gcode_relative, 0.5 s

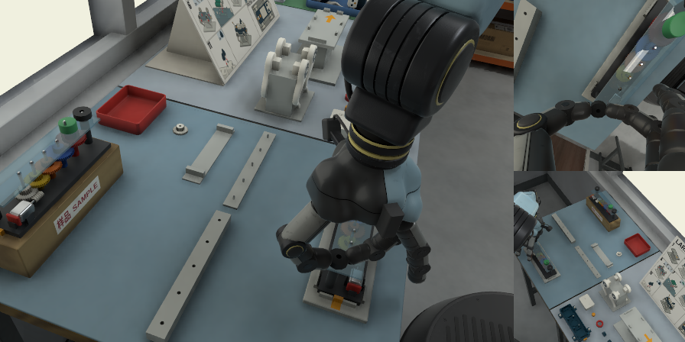R 551 231 67, 0 0 -100, -88 -47 0, 19, tips 0 -24 157, 30 94 176, 0 19 159, -30 95 176. Camera 595 589 502, 15 -74 -66, -96 -26 8

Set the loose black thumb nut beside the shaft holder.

G91 G1 X0.3 Y0.4 Z6.7 A0.0 B0.0 C0.4 S4.5
